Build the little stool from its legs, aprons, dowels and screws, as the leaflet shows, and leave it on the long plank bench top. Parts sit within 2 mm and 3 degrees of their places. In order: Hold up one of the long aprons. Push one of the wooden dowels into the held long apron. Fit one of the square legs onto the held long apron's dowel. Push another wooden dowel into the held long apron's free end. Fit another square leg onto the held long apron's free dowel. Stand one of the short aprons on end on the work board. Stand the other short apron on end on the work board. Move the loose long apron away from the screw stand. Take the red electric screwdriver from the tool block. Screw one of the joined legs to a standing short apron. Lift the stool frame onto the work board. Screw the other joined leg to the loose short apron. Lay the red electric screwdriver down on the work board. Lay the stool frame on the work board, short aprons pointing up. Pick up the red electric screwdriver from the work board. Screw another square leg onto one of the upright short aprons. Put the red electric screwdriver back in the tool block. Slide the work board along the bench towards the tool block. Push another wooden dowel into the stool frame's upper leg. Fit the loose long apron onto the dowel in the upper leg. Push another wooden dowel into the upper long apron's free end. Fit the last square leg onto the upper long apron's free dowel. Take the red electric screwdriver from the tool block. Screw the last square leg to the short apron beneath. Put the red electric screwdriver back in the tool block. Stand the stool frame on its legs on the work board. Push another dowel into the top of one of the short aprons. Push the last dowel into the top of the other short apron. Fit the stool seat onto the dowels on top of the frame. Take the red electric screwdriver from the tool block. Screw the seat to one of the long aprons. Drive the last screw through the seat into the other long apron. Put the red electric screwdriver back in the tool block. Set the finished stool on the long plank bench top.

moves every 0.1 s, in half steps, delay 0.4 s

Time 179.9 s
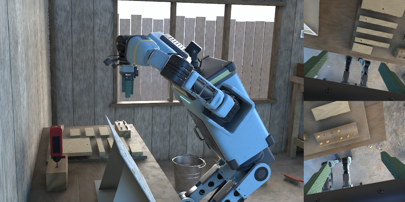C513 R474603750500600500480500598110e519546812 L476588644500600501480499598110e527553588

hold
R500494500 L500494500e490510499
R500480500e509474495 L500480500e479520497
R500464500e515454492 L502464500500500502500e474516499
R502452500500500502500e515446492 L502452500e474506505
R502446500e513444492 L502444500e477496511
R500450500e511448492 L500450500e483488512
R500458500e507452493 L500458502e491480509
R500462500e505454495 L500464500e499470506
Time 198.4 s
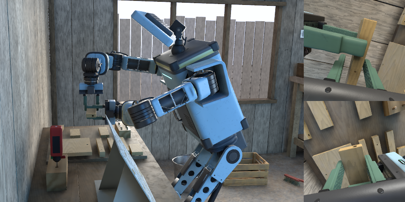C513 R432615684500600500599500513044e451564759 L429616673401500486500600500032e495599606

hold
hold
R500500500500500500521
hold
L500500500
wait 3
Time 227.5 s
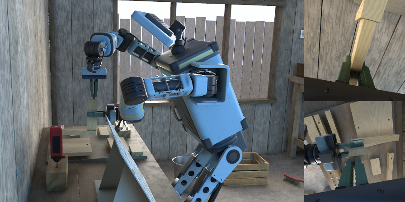C513 R436595673498600500402498480006e464534745 L429618673401499488512501401015e486578614

R500510502
R500496500
R500486500
R500482500 L500490502
R500486500
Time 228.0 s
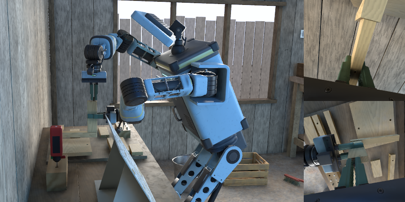C513 R436599673498600499402498480006e464536745 L429620673401500488512500401015e486579614

hold
hold
R500500500
hold
hold
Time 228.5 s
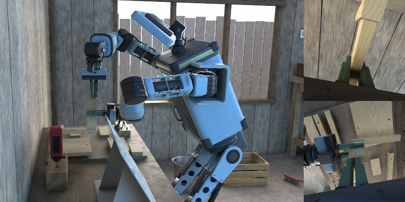C513 R436596673498600500402498480006e464534745 L429616674401498488512501401015e486577614

hold
R500498500500500500514
hold
hold
hold
R500500500
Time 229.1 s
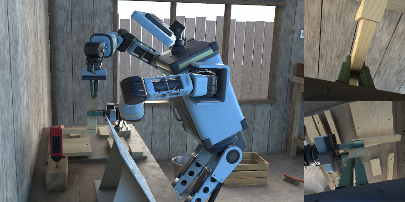C513 R436596673498600500402498480006e464534746 L429617674401498488512501401015e486577614

R500480500
R498458500500500500528
R479474511496502501500
R457514528490502501500
R437550543488502502500 L496494503500496498500
R428566548486502502500 L493486507500494498500
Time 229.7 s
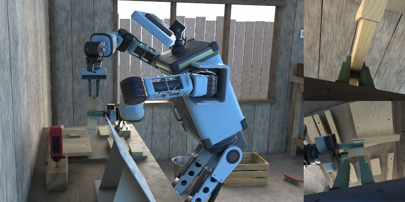C513 R436594673498600500402498480020e464534746 L429617674401498488512500401015e486578614

R428576548484502502500 L493486507500496498500
R428576548484504504500
R428576548484504504500
R428574548484502502500
R426576548484502502500
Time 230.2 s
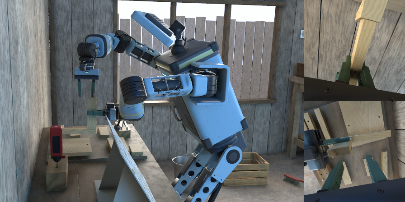C513 R424599681497600492402495482048e460538755 L429616674401499486514500401015e486577615

R428576548484504504500
R428574548486504504500
R427574546486504504500
R433568543486502502500
R442560538486502502500
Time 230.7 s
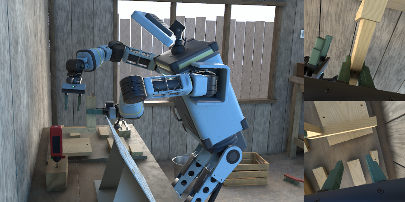C513 R404619694494597477402490485048e452552768 L428615675401499485515500401015e486577616

R463538525492502503500
hold
hold
hold
hold
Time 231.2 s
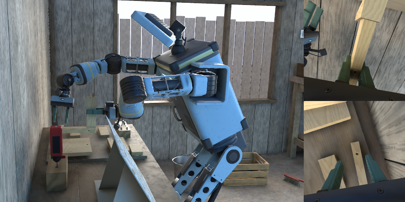C513 R385639707491593465401486490048e449572773 L428615675401499485515500401015e486577616

R496518501
R496538501498500500500
R498550500
R498546500
R500544500
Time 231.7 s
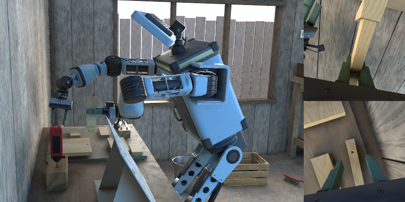C513 R384640708490593465402485490048e449573772 L428615675401499485515500401015e486577616

R502538500
R500522500
hold
hold
R500500500500500500464
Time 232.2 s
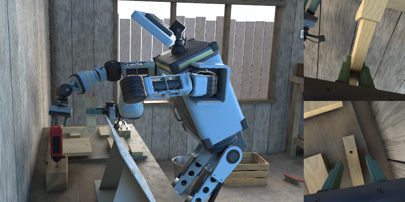C513 R383652708490593464402485490048e449581770 L428615675401499485515500401015e486577616

hold
hold
hold
hold
hold
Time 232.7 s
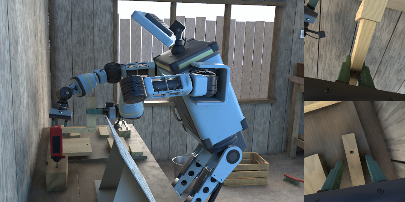C513 R383654708490593464402485490046e449581770 L428615675401499485515500401015e486577616

hold
hold
hold
R500496500
R500474500 L500498500502500500500
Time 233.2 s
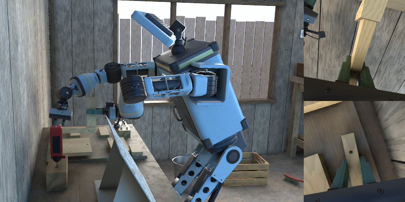C513 R383654708490593464402485490023e449581770 L428615675401499485515500401015e486577616

R500444498498498500500
R507420491490484503500 L502496500
R518410482483470506500 L502498500
R525410476475458507500
R529416472469452508500
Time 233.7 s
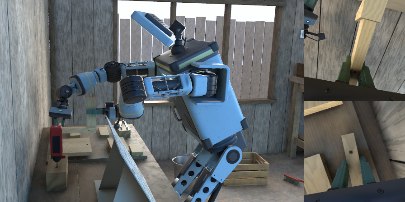C513 R383650708490593464402485490023e449580770 L428615675401500485515501401015e486577615

R530418470465450511500
R530418470465450513500
R531418472463452513500
R531418472462454515500
R531418472460458517500
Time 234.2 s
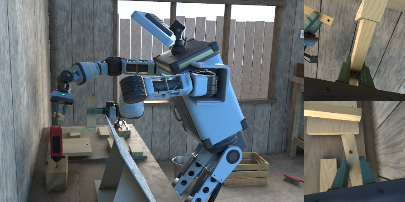C513 R389627702499583444411474462023e450573779 L428615675401500485515501401015e486577615

R531418472460460519500e502502502
R533422473458462522500
R533424471455464524500
R538434469453466524500
R544444464453470524500
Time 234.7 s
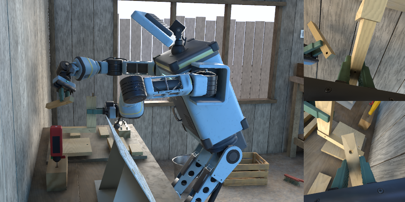C513 R397605694517561422438445443023e450575783 L428615675401500485515501401015e486577615

R551460457453472524500
R556474454451476527500
R560486452449480527500
R558492452451482525500
R551498459458484522500
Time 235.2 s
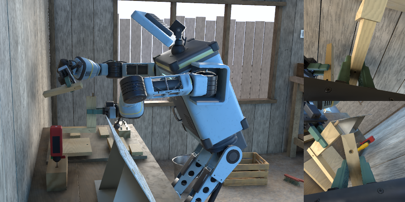C513 R408588686533532411471414459023e450579782 L428615675401500485515501401015e486577615

R540498468468488516500
R522500483483494508500
R507500495494498503500
R500500502
hold
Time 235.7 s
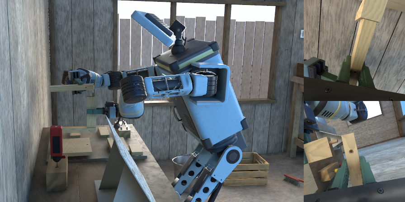C513 R422585674545503411498400495023e452594777 L428615675401500485515501401015e486577615

hold
hold
R502510500500498500500
R504520499498496502500
R504522497
R502516498
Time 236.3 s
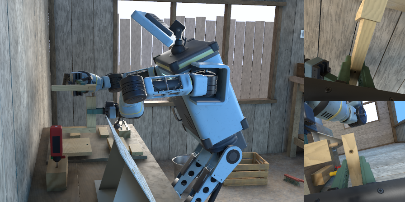C513 R424585672547500412500400500023e452597776 L428615675401500485515501401015e486576615

R500516500
R500518500
R500516500
hold
hold
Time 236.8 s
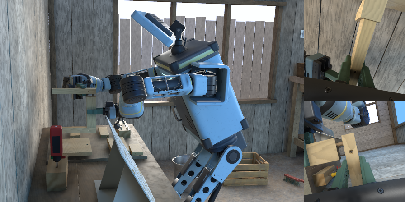C513 R425589672548499412501400501023e453598774 L428615675401500485515501401015e486577615

R500520500503500506500
R500532500505500507500
R500542500505500509500
R500548500508500513500
R500552500508502515500
R500554500510502517500
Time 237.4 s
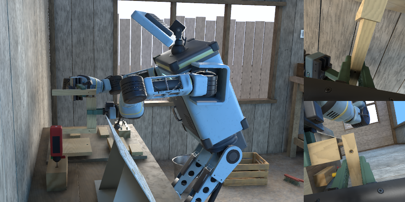C513 R425591672548499413500400501023e453599774 L429615674401501485515500401015e486577615

R502548502
R502540502
R502522500507500507500
R502502500502500500500
R502488500499500496500
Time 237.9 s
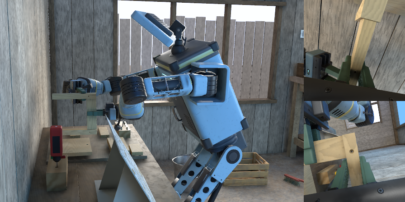C513 R424595672548501412503400501024e454601774 L429617674401502485515501401015e486578615

R502480502499500494500
R502484500499500494500
hold
hold
R502494500
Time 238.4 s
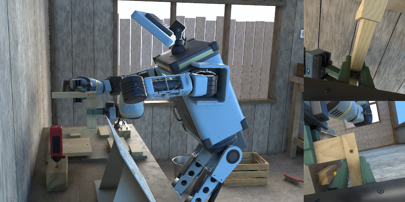C513 R424593672548499412501400501023e453601774 L428615674401500485515501401015e486577615

L500508500500500500511
R502498500500500498500
R500502498 L500514500
L500534500
R500500500500500502500 L496558499500502500500
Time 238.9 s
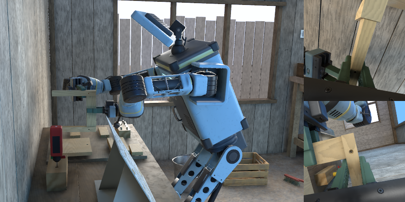C513 R425591672548499412500400501023e453600774 L428613675401499485515501401018e486576615

L496568499e506556497
L496560499498502500500e508558497
L498538498
hold
hold
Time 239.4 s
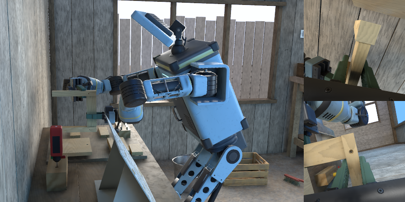C513 R425592672548499412500400501023e453600774 L427624674401499486514501401026e486584616

L500500500500500498474
hold
hold
hold
hold
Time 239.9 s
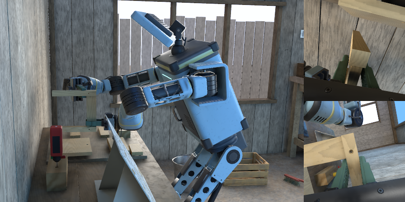C513 R425592672548499412500400501023e453600774 L427629674401499486514500401026e487588616

hold
R500500500502500500521
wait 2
L500498500500500502500
R494500513
R482502533
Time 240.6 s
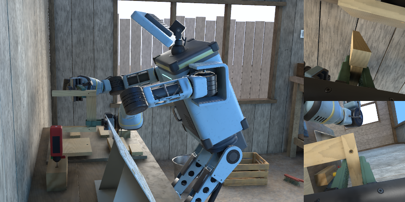C513 R425592672548499412500400501030e453600774 L427629674401500486514500401015e487588616

R473508552499500506500
R470518561498500516500e500490528
R472534562498502533530
R476548560496502549500
R478560559495500557500
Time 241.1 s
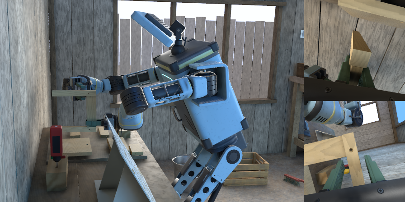C513 R423592675548500412500400500044e453600776 L427629674401499486514500401015e487588616

R478564559496500561500
R478564559496498563500
R478564559498496563500
R476562560500494563500
R476564560500490561500
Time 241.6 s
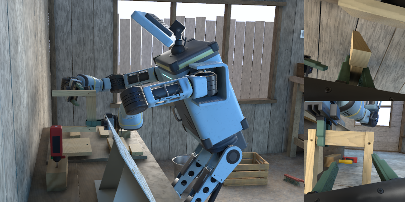C513 R415603693543516411539408503074e455600787 L427629674401499486514500401015e487588616

R476564562502488560500
R478564559504486560500
R478562559504484560500
R478560559506482558500
R479552553507484552500
